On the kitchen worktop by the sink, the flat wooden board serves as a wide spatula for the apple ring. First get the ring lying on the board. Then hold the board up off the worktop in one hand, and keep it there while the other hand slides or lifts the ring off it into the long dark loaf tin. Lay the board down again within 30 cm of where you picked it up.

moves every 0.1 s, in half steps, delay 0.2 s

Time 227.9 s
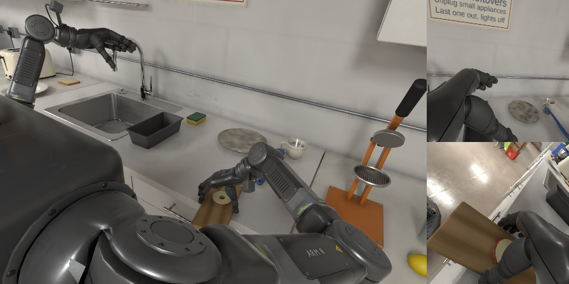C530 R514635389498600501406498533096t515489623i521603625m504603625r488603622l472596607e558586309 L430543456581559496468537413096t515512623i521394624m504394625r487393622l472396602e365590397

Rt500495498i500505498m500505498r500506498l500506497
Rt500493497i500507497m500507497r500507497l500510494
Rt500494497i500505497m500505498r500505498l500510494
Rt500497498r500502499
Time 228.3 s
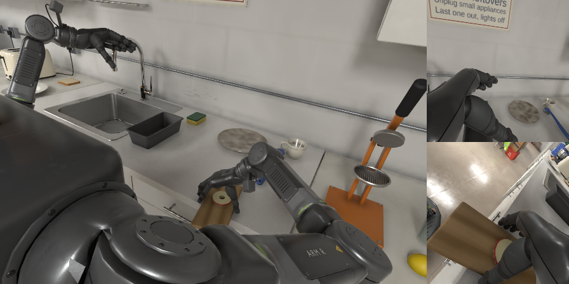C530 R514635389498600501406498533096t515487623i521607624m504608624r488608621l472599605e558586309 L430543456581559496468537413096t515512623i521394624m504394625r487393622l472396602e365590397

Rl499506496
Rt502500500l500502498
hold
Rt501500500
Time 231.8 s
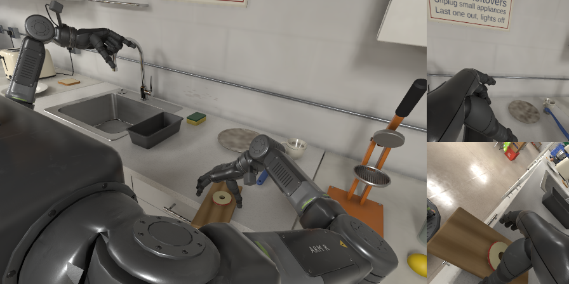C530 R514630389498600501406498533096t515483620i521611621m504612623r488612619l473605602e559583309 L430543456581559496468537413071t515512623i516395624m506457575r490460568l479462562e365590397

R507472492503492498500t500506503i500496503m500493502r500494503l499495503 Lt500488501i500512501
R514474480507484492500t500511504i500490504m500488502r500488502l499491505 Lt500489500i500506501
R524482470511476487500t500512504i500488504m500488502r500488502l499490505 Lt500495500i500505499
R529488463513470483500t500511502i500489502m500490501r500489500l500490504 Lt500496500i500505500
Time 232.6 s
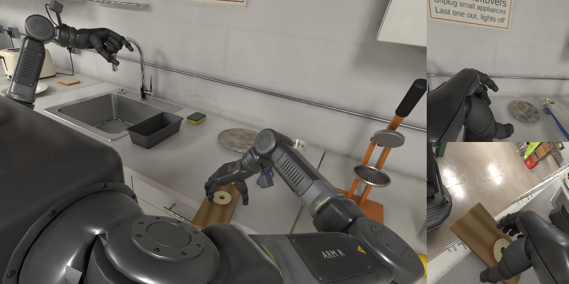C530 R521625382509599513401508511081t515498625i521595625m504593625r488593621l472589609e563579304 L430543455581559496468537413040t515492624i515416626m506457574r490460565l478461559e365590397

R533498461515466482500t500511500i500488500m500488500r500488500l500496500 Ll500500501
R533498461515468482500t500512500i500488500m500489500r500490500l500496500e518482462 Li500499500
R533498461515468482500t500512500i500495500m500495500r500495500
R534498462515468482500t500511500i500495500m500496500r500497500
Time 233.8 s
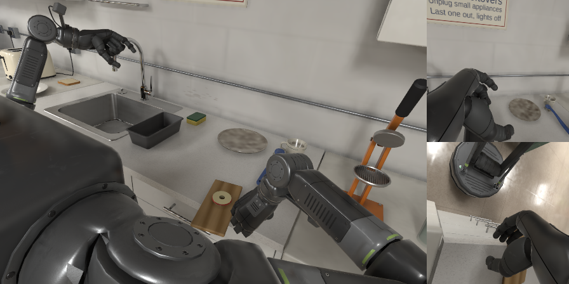C530 R538626362524579556424551460036t515521625i521572626m504572625r488573621l472575610e571573279 L432545454577563496465539415048t515496623i515410625m506456574r490460566l478461560e365590397

R504516475527480478500 L553538472522512531500
R501518477527480478500 L555540471522514531500
R498520480528482477500 L557538470522514531500
R497520483528482477500 L557538470522514531500
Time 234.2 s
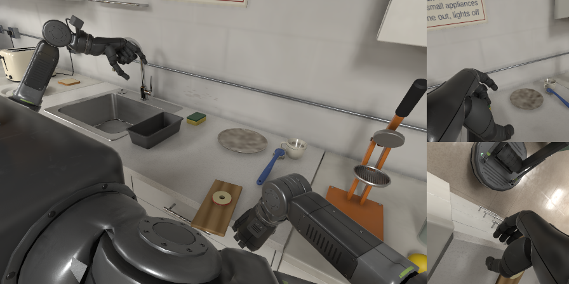C530 R539629358526564573440569461037t515521624i521572625m504572625r488573621l472575610e571572268 L442553450563577501450542424048t515496623i515410625m506456574r490460566l478461560e366589398

R496520484528484477500 L555538471523512533500
R496522484529484479500 L555540471523512533500
R495522482531484478500 L555540471524514530500
R496522481530482476500 L555542471522514531500
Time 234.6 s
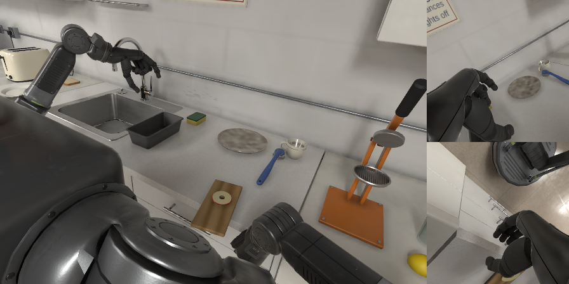C530 R539632356525544586456585470037t515521624i521572625m504572625r488573621l472575610e570572258 L452562444545589509434540436048t515496623i515410625m506456574r490460566l478461560e369588400

R494520485530484476500 L555542471522514531500
R491518492529488474500 L556540473522512531500
R484516500528492472500 L555540471524514530500
R477514508527498471500 L555542471524514530500
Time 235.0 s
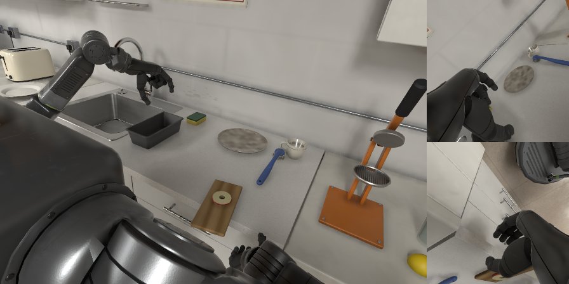C530 R537636353520521596473595485037t515521624i521572625m504572625r488573621l472575610e568574251 L463571439527594520421533449048t515496623i515410625m506457574r490460566l478461560e375587403

R470510520525506472500 L555542471522514531500
R462504526524512470500 L553542472522512531500
R457500534524516470500 L553542472522512531500
R453500538523518471500e450598554 L553544472522512531500
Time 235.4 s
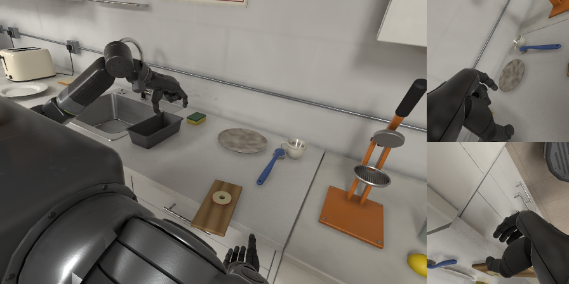C530 R533638356522500597493600502037t515521624i521572625m504572625r488573621l472575610e564584251 L474579434508594534410522462048t515496623i515410625m506457574r490460566l478461560e384586405

R448500546517516477500 L551542473521512529500
R444498551512512484500 L546538476519512526500
R443498553507506492500 L536530479516510521500
R440498553 L524520486511508515500
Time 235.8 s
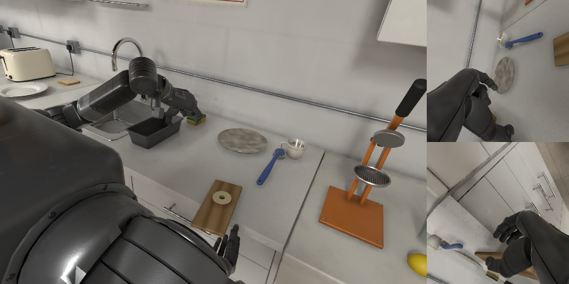C530 R524638364531482593512598515037t515521624i521572625m504572625r488573621l472575610e554603260 L484588429492587548404507472048t515496623i515410625m506457574r490460566l478461560e396586407

R450498545 L513510490507504508500
R462498533
R477498520
L499498498
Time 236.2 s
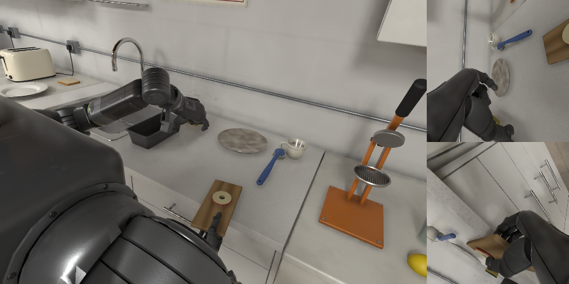C530 R513638374532479592515597517037t515521624i521572625m504572625r488573621l472575610e545614272 L488592427487583554403500476048t515496623i515410625m506456574r490460566l478461560e402585406

hold
hold
hold
hold
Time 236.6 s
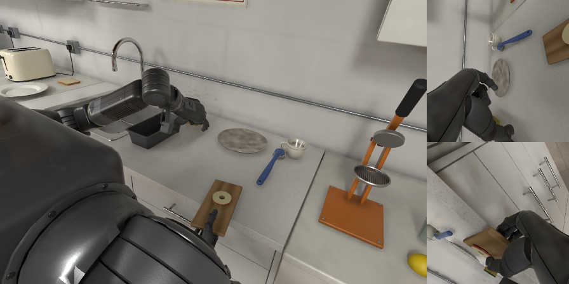C530 R511638375532479592515597517037t515521624i521572625m504572625r488573621l472575610e543616275 L488592427487583555403500476048t515496623i515410625m506457574r490460566l478461560e403585406

hold
R498498501
L497496499
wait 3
Rt500505500i500496500m500495500r500495500l500496500 L501500495498500501500
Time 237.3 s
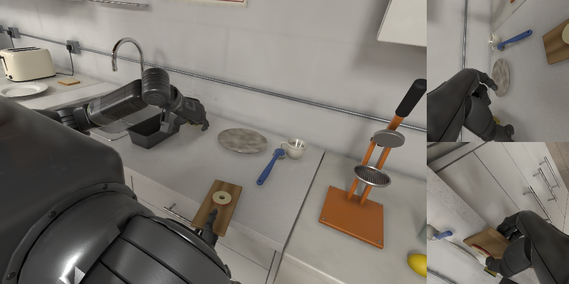C530 R511638376532479592515597517037t515521624i521572625m504572625r488573621l472575610e543616275 L488592427487583554403500476048t515496623i515410625m506456574r490460566l478461560e402585406

L507502492496500500500
Rt500505500i500496500m500495500r500495500l500496500 L513504486492500498500
Rt500504500i500496500m500495500r500495500l500495500 L518506483491500496500
Rt500504500i500496500m500495500r500495500l500495500 L522510478486500496500
Rt500504500i500496500m500495500r500495500l500494500 L525514474485500497500
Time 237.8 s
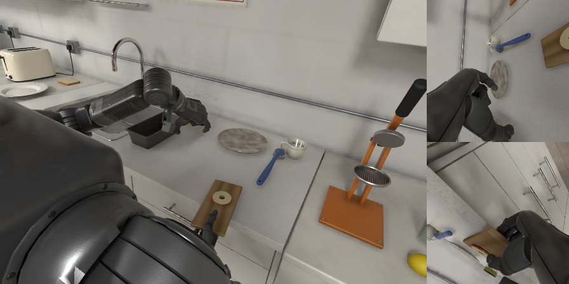C530 R511638376532479592515597517027t515526624i521568625m504567625r488568621l472571610e543616275 L490592425488585551403500476048t515496623i515410625m506457574r490460566l478461560e404586406

Rt500504500i500496500m500495500r500495500l500494500 L526514473484500496500
Rt499504500i500496500m500495500r500495500l501494500 L528514472484500496500
Rt499504500i500495500m500495500r500495500l501494500 L528512472484500496500
Rt500504500i500495500m500500499r500495500l500494500 L528512472484500496500
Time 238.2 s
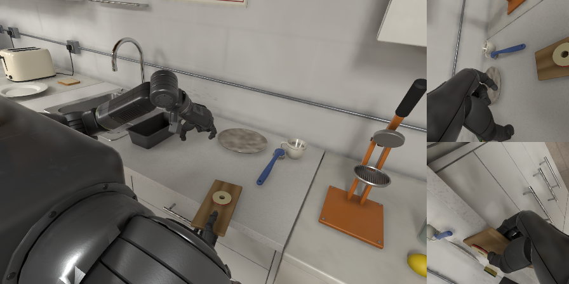C530 R511638376532479592515597517017t516530624i521563625m504561625r488562621l472563610e543616275 L495596420490590542403500476048t515496623i515410625m506456574r490460566l478461560e408588405

Rt500505500i500495500m500501500r500495500l500494500 L526514473484500496500
Rt500505500i500500499r500495500l500494500 L528514472484500496500
Rt500503499i500497499m500499500r500499500l500499500 L526514473485500495500
Rt501508497i500494498m500497499r500498499 L526514473485500495500
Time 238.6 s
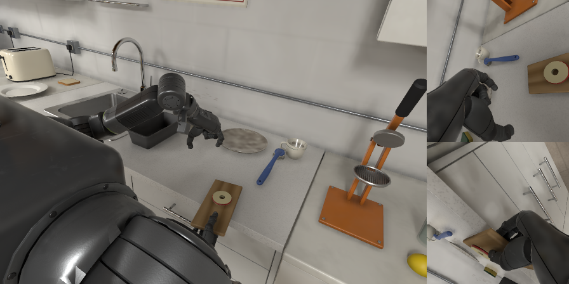C530 R511638376532479592515597517011t515534625i521560626m504560625r488556622l472556610e543616275 L501599414492595531403500476048t515496623i515410625m506457574r490460566l478461560e413590403

R499492498t502513495i499490497m500495498r500496499 L525514474484500496500
R497486499t502515495r500497499 L526514476484500496500
R497474499i499490497r501497499l500499500 L521516481484500496500
R498464501t501515495r501496499 L520520482484500496500
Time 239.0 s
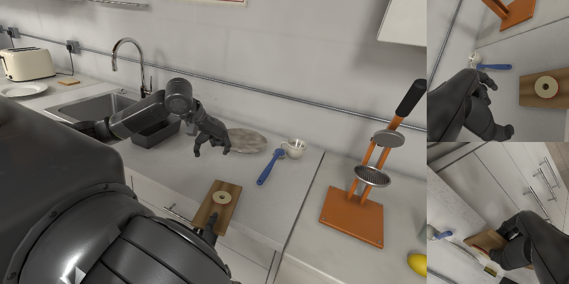C530 R511637375532479592515597517009t515536624i521559625m504559625r487556622l472556610e543616275 L507602409495598521403500476048t515496623i515410625m506457574r490460566l478461560e417592400

R497458506r501497499 L514520488482500497500
R493454516 L511520491484500496500
R485454527 L507518496485500495500
R482458533 L504518495486500496500
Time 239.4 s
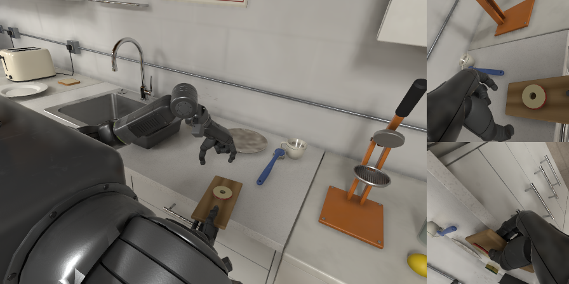C530 R511631376532480593514598516009t515535624i521559626m504558625r488555622l472555610e544615276 L511606405497600509403500476048t515496623i515410625m506457574r490460566l478461560e420595397

R481464536 L502512496491500496500
R486472531 L501506497495500499500
R490480522
R493488511
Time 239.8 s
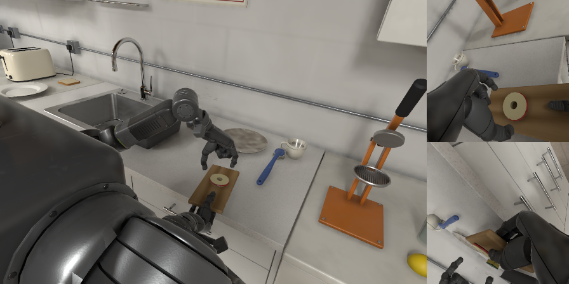C530 R508623383532480593514598517008t515535624i521559626m504558625r488555622l472555610e542616284 L512610404500600501403500476048t515496623i515410625m506457574r490460566l478461560e420597396

R494492506502500499500 L499498498
hold
hold
hold
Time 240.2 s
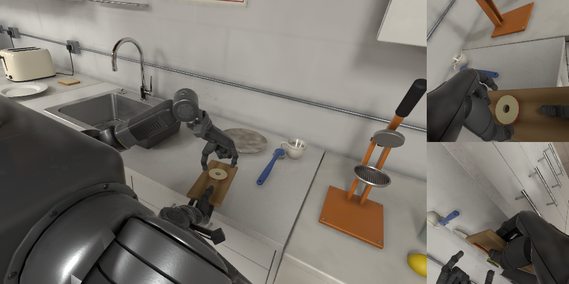C530 R507621386532479592515597517008t515535624i521559626m504558625r488555622l472555610e540616288 L513610404500600500403500476048t515496623i515410625m506457574r490460566l478461560e420598396

L498502501498500501500
L500506504497500506500
L505512509494500510500
L505518509495500512500
L501524506498500508500
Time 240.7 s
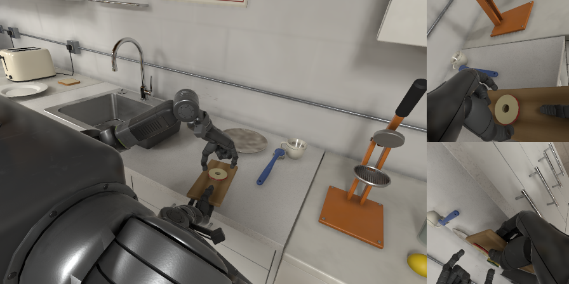C530 R507621386532479592515597517008t515535624i521559626m504558625r488555622l472555610e540616288 L513611405498600499403498476048t515496623i515410625m506457574r490460566l478461560e420597396

L497526499
R498496497t500515495 L496524498
L496518498
L497510499
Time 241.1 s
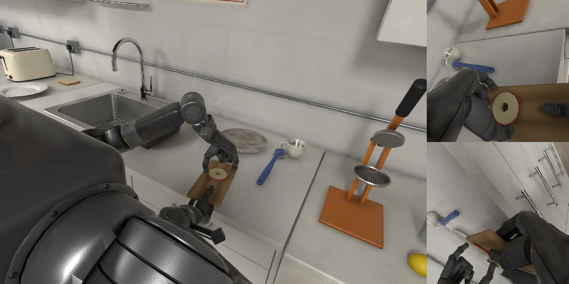C530 R507622386532479592515597517008t515535624i521559626m504558625r488555622l472555610e540616288 L513616406492600497403492476048t515496623i515410625m506457574r490460566l478461560e422597395

L496506498t500499499i500503496
L496508498t500495493i500505492
L496512498i500505492
L496516498t500495493i500504492
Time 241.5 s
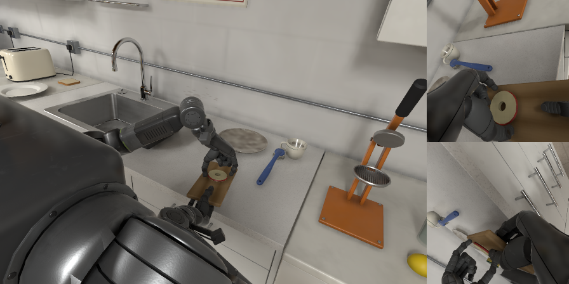C530 R507622385532480593515598516009t515535624i521560626m504558625r488555622l472555610e540616288 L513619406492600497403492476048t515497623i515411624m506457574r490460566l478461560e422598395

L497514499t500494491i500505492
L497510499t501493491i501505492
Rt500515495r500495498 L499506498t500495496i500502500
Lt499497503i500504503m500500499r500500499l501500499
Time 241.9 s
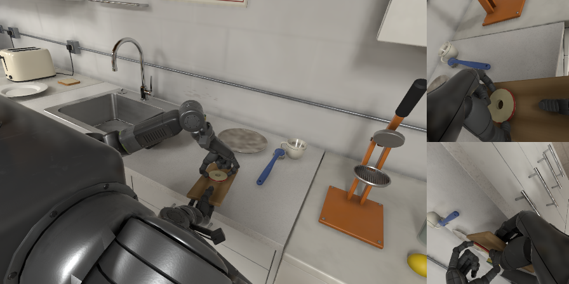C530 R507622385532480593515598516009t515535624i521560626m504559625r488556622l472555610e540616288 L513621406492600497403492476038t515491614i515418613m506456574r490460566l478461560e421599394

L499498498t499497504i500506503m500500497r500500497l501500497
L499492498
L498482497t500495499i501507498m500500497r500500497
L498468497m500500497r500500497l500500498
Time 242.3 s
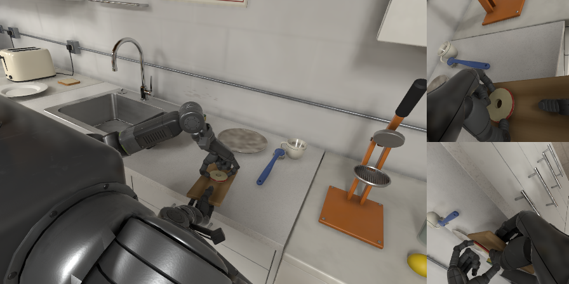C530 R507622385532480593515598516009t515536624i521560626m504559625r487556622l472555610e540616288 L513622406492600497403492476036t515488613i515418613m506456573r490460565l479461559e421600394

L499454498
Rm500498500 L500446500i501505498m500500497r500500497l500500498
L500446500m500500497r500500497l501499498
L499458498
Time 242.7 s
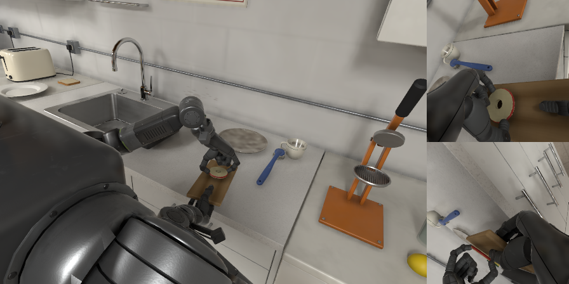C530 R507621386532479592515597517009t515535624i521559626m504559625r487555622l472555610e540616288 L513617406492600497403492476035t515489612i515420612m506456569r490460561l479461556e422598395

L497470499m500500497r500499498l500499498
hold
L499492498
Lm500499499r499498499l500499499
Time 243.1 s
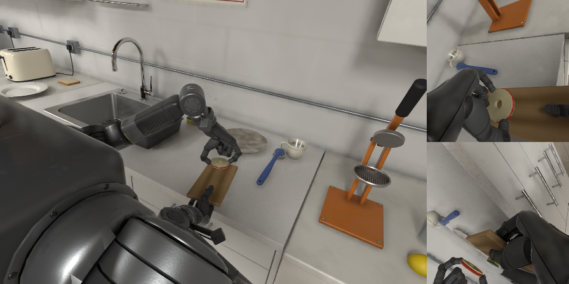C530 R507621385532479592515597517009t515535624i521559626m504559625r487555622l472555610e540616288 L513609406492600497403492476035t515488612i515420611m506456566r490460559l479460553e424594397

hold
L497498499
L493498504500498500500
L487496514500496500500
L472496532500492500500
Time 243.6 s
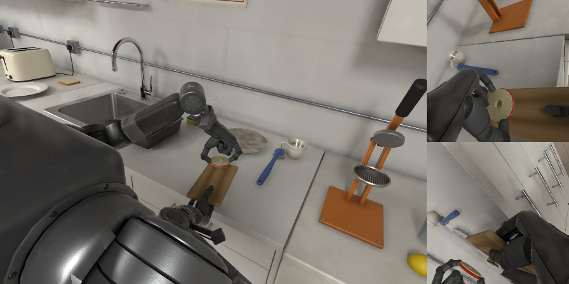C530 R507621385532479592515597517009t515535624i521559626m504559625r487555622l472555610e540616288 L513608406492600497403492476036t515489612i515420611m506455564r490458557l478458552e424593397

L456494553502486499500
L442494572501480497500
L432492587501476497500
L427494594502476499500
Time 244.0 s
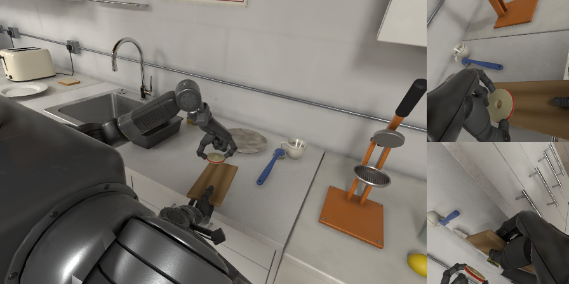C530 R507621385532479592515597517009t515535624i521559626m504559625r487555622l472555610e540616288 L508608412492600497405492471036t515488612i515420611m506455564r490458557l478458552e420593398

L425492595503474498500
L427492594503474498500
L427492594503474498500
L427492594502476499500
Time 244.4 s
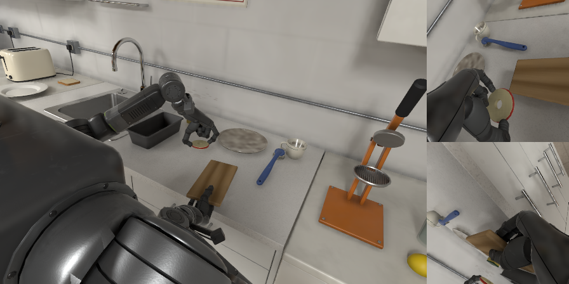C530 R507621386532479592515597517009t515535624i521559626m504559625r487555622l472555610e540616288 L495607431495600497411494455036t515488612i515420611m506455564r490458557l478458552e409593402

L427490594503476498500
L427490594503474498500
L426492593503474498500
L429494593503474498500
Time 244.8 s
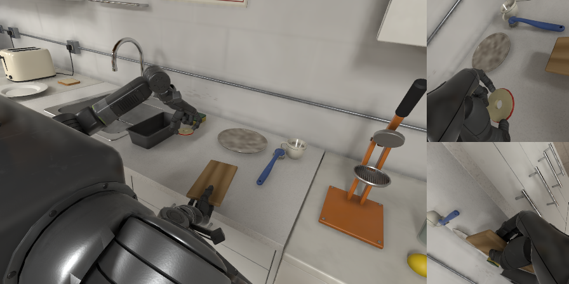C530 R507621386532479592515597517009t515535624i521559626m504559625r487555622l472555610e540616288 L480606450497600497420496441036t515488612i515420611m506455564r490458557l478458552e401590404

L429496593502474499500
L429498593503474498500
L427500594503474498500
L430508588503476498500
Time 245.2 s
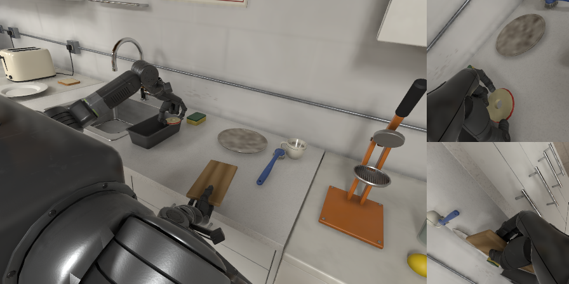C530 R507621386532479592515597517009t515535624i521559626m504559625r487555622l472555610e540616288 L466605469498600498432497427036t515488612i515420611m506455564r490458557l478458552e396586406

L433518584504476500500
L448538566503482501500
L470560540502488499500
L488576516
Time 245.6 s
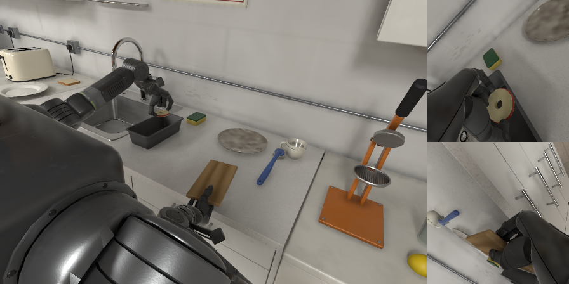C530 R507621386532479592515597517009t515535624i521559626m504559625r487555622l472555610e540616288 L452607488500600499445499416036t515488612i515420611m506455564r490458557l478458552e395581408

L497582502503498501500
L501574497
L502564496
L502550496
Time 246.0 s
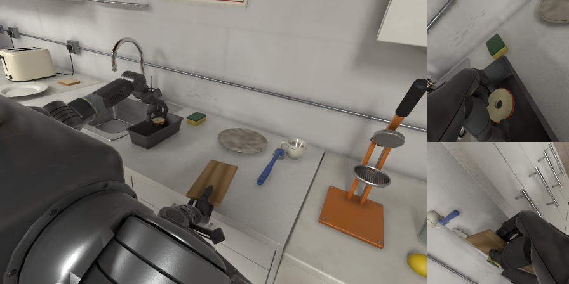C530 R507621386532479592515597517009t515535624i521559626m504559625r487555622l472555610e540616288 L448621494500600499450500414036t515488612i515420611m506455564r490458557l478458552e396584407

L502538496
Rt499514495 L502526496
L501522497
L500516496t501497500i500502500
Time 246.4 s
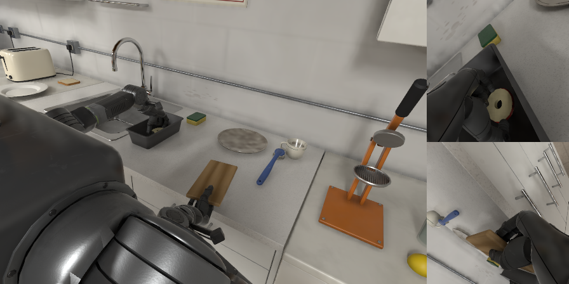C530 R507621386532479592515597517009t515535624i521559626m504559625r487555622l472555610e540616288 L448633494500600500450500413036t515488612i515420611m506455564r490458557l478458552e398588405

Lt500499500i500501500
Lt500501502i500499502
Lt499502503i500498503
Lt500502504i500498505
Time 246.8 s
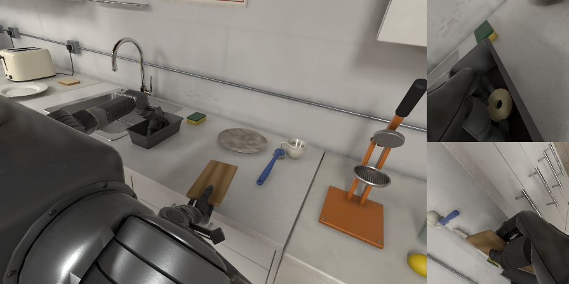C530 R507621386532479592515597517009t515535624i521559626m504559625r487555622l472555610e540616288 L448637494500600500450500414036t515489612i515419611m506455564r490458557l478458552e398589405

Lt500502505i500498505
Lt500505508i500495511m500501504r500502502l500501502
L499496498t499511508i500492509m500500506r500501504l501503503
Lt500510506m500500506l501502504
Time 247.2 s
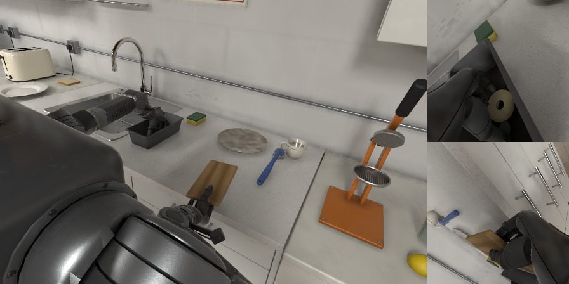C530 R507621386532479592515597517009t515535624i521559626m504559625r487555622l472555610e540616288 L448636494500600500450500413040t515491616i515416616m506455564r490458557l478458552e398589405

Lt501506502i501490501m500500506r500500502l500500502
Lt502503500i500492500r500500502l500500502
Lt504502499i500494500r500500502l500500502
Lt504501499i500499500m500500501
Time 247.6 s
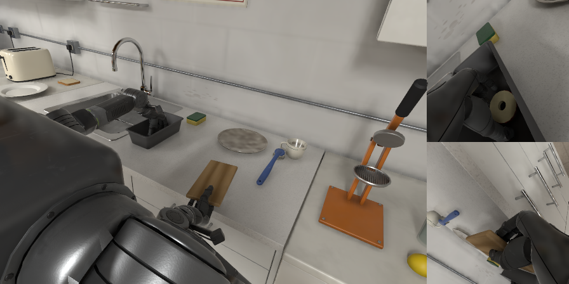C530 R507621385532479592515597517009t514535624i520559626m504559625r487555622l472555610e540616288 L448635494500600501450501414053t514500625i515408625m506456571r490459561l479461556e398588405

L499504494t502500500i500502500m500500501r500501504l501500503
L500500496t500495501i500505501r500501503l501500502
L500498496t499493501i500508501m500500497r500500499l501500499
L500496496t499495501i500506501r500500497
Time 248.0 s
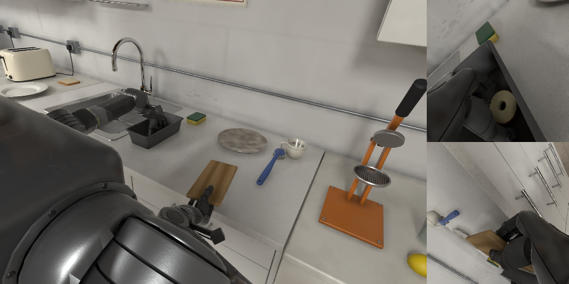C530 R507621386532479592515597517009t514535624i520559626m504559625r487555622l472555610e540616288 L448635494500600500450500414058t516502624i515402625m506456574r490459564l478461558e398588405

L498494497t499498500i500503500
L498488497t500501500m500500498r500499498l500500498
L501478497t500502500i500499500m500500499r500499499l500500499
L501460497t500504500i500497500m500500504r500500502l500500502
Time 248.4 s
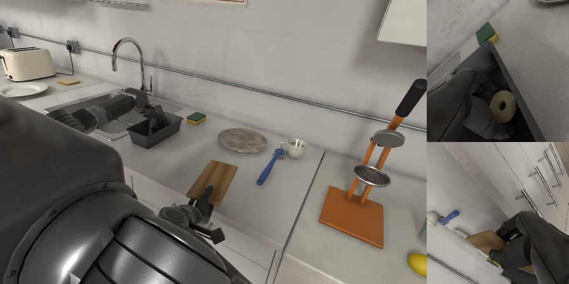C530 R507621386532479592515597517009t514535624i520559626m504559625r487555622l472555610e540616288 L448635494500600500450500413049t515497625i515408626m506456571r490460563l479461557e398589405

L501440497r500501503e488478511
L500418496r500501503l500500502
L501400493502500503500m500500501r500500502l500500502
L499398487506500510500
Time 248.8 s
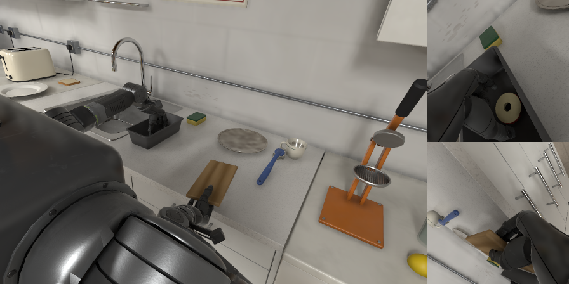C530 R507621386532479592515597517009t514535624i520559626m504559625r487555622l472555610e540616288 L448628494500600500450500413054t515500625i515406626m506456573r490460564l479461558e396587406

Rr501495498 L499400478512500521500
L498416469516500528500
L498430464518500531500
L496440465518500531500
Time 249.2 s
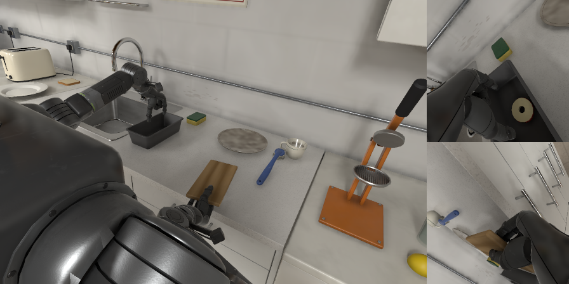C530 R507621386532479592515597517009t515535624i520559626m504559625r487555622l472555610e540616288 L447609492493600504450500413055t515501625i515405626m506456574r490460566l478461560e394581409

L496442465516500532500
L497448467515500531500
L498454471516500528500
L499464478512500521500
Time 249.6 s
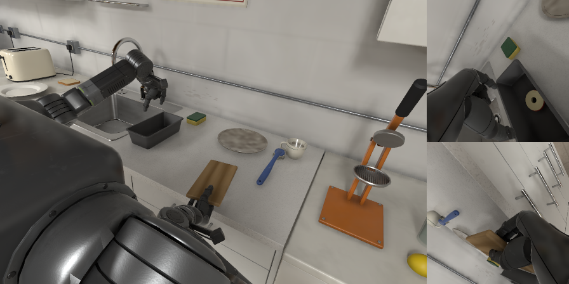C530 R507621386532479592515597517009t515535624i520559626m504559625r487555622l472555610e540616288 L445596486472595517450501413055t515501625i515405626m506456574r490460566l478461560e392578409

L497474483508500514500
L499484489502500508500
L499492494500500504500
hold
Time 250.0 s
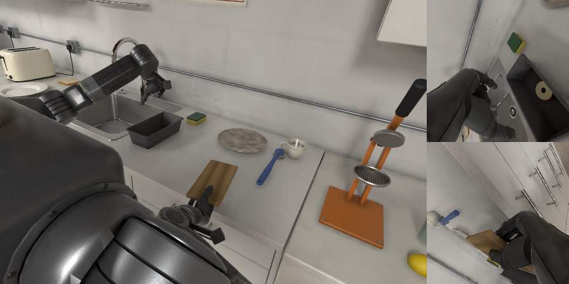C530 R507621386532479592515597517009t515535624i520559626m504559625r487555622l472555610e540616288 L445589482458587525450501413055t515501625i515405626m506456574r490460566l478461560e392576410

L501498497
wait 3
L501496497
L502496496
hold
hold
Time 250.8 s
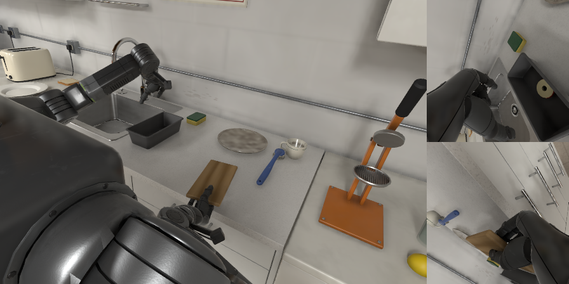C530 R507621386532479592515597517009t515535624i520559626m504559625r487555622l472555610e540616288 L444588482457587525450500413055t515501625i515405626m506456574r490460566l478461560e392576410

hold
R502502492502502499500
R504508486502502496500
R509518476503504494500
R513524467503506494500
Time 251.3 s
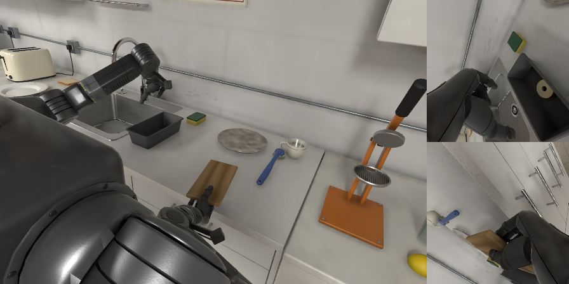C530 R507622385532479592515597517009t515535624i520559626m504558625r488555622l472555610e540617287 L445588482457587525450500413055t515501625i515405626m506456574r490460566l478461560e393576410

R515532462505508493500
R515536462505508493500
R511538471503506494500
R508534482
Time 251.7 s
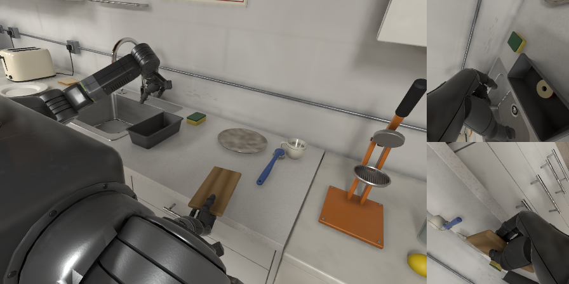C530 R509626380535476591520596518009t515535624i520559626m504558625r488555622l472555610e540617282 L445588482457587525450500414055t515501625i515405626m506456574r490460566l478461560e393576410

R504530491501502497500
R501526495
R499520498
R499516498t500510497i500493498r500497498
